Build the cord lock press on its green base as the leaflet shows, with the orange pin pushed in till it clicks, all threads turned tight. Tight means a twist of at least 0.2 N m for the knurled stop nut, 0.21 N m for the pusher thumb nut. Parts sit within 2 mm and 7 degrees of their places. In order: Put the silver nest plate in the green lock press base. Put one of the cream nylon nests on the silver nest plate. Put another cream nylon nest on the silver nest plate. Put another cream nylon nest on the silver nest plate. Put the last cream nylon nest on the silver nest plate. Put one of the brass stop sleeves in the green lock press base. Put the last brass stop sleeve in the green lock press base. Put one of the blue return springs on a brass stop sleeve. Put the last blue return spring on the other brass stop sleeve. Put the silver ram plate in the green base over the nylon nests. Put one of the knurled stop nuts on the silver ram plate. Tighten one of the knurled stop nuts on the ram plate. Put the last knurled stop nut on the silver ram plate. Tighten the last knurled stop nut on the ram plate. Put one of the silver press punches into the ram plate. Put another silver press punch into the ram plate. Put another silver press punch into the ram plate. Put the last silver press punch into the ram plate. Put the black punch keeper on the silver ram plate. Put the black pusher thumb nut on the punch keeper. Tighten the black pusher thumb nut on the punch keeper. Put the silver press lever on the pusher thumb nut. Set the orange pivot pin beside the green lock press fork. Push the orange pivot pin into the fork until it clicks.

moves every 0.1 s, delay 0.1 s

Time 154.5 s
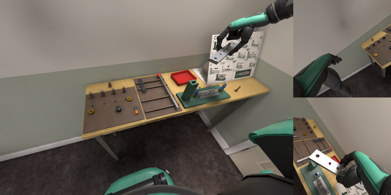C551 R587549354500600500437500578030t515524624i523568626m506569625r490542556l478541551e624523260 L395525270500600501529501404096t515512623i521394624m504394625r487393622l472396602e381524179 E482542

R523548500500515500500
R524551500500514500500
R521551499500513499500
R518550499500512499500
R512545500500511500500
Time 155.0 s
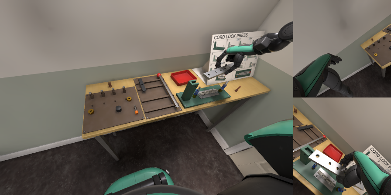C551 R598574353500600499459501591030t515524624i523568626m506569625r490542556l478541551e625518250 L395525270500600501529501404096t515512623i521394624m504394625r487393622l472396602e380524179 E482542

R505537500500509500500
R500526500501507500500
R499516500501505500500
R500507500500503499500t505535487m499483494r500501500
R500502499500502499500
